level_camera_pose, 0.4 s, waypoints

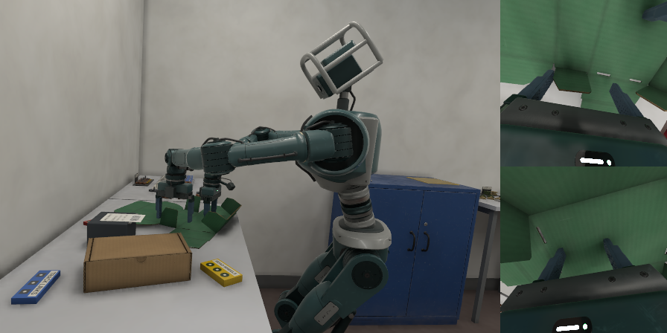R -132 364 1233, 0 100 0, -21 0 -98, 72. L -241 334 1092, 1 100 1, 98 -1 -22, 105. Base. Camera 379, 1 12 99, 100 -8 0
R467591558500600500479500402072 L440584523501600501598499478105 B500500500

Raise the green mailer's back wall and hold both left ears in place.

R467595559500600499479499402072 L445577522512599498597488477104
